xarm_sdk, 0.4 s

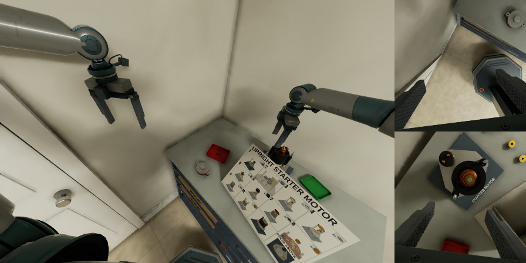R 711 -293 1102, 0 0 -100, -100 9 0, 92. L 469 370 1290, 0 0 -100, 0 -100 0, 128. Base. Camera 137 17 1609, 72 16 -68, 21 -98 0
right.set_servo_cartesian([710.8, -293.2, 1101.7, 179.9, 0.2, -95.0])
right.set_gripper_position(610)
left.set_servo_cartesian([468.8, 370.5, 1290.0, 180.0, 0.1, 0.0])
left.set_gripper_position(850)
base.move(0.0, 0.0, 0.0)

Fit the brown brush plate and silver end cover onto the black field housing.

right.set_servo_cartesian([725.1, -173.8, 1078.2, 179.7, 0.0, -91.6])
left.set_servo_cartesian([469.1, 371.9, 1289.5, 179.9, 0.0, 0.0])
